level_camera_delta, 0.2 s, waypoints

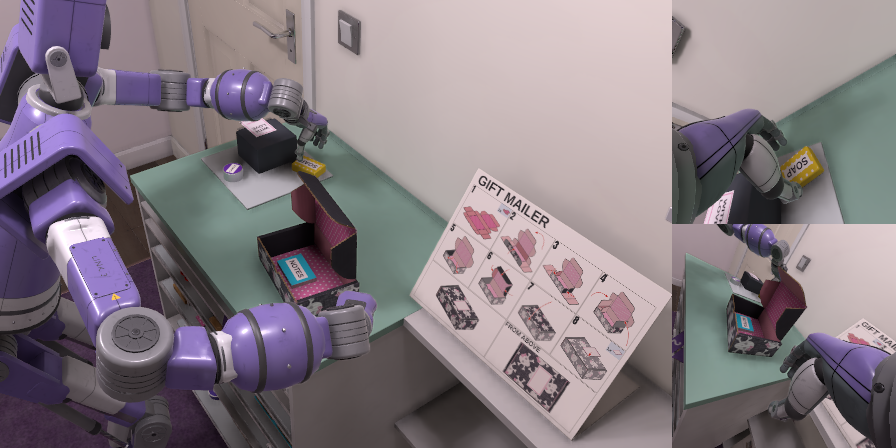R 29 910 795, 4 98 20, 19 -20 96, 46, tips 15 16 124, 21 78 125, 4 77 126, -13 77 122. L -59 935 1423, -14 99 9, -60 -1 -80, 61, tips 15 -9 124, 21 -85 125, 4 -85 125, -12 -85 121. Base. Camera 1817, 0 64 77, 100 -1 0

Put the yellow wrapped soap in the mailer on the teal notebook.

R499499500500500500499t500500500i500499500m500500500r500500500 L504508507501498500501t500500500i500500500m500500501r500500500 B500501500
